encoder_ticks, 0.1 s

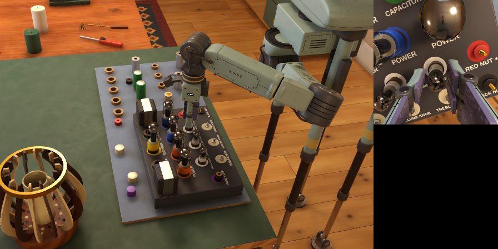R joints -87 104 68 121 66 100 -17, 571 145 102, 0 0 -100, -38 -93 0, 30. Torso joints 550. Base. Camera 881 1125 952, -22 -73 -65, -97 24 6
1062,3234,2825,3428,2804,3190,1852,30,550,0,0,2048

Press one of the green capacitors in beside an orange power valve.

1063,3240,2817,3422,2796,3196,1854,30,550,0,0,2048
